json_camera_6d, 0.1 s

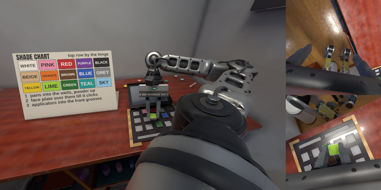R 41 78 387, 1 99 12, -100 1 0, 27. L -422 90 42, 0 82 57, 50 -49 72, 110. Base. Head -60 34. Camera 351, 0 -82 -57
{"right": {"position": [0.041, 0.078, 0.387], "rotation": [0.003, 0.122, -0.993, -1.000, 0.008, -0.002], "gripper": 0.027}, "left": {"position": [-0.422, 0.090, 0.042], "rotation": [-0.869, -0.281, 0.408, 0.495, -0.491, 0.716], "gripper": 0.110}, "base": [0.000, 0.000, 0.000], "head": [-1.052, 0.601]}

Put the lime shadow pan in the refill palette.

{"right": {"position": [0.028, 0.100, 0.386], "rotation": [0.154, 0.115, -0.981, -0.985, 0.094, -0.143], "gripper": 0.000}, "left": {"position": [-0.422, 0.090, 0.042], "rotation": [-0.869, -0.281, 0.408, 0.495, -0.492, 0.716], "gripper": 0.110}, "base": [0.000, 0.000, 0.000], "head": [-1.050, 0.600]}
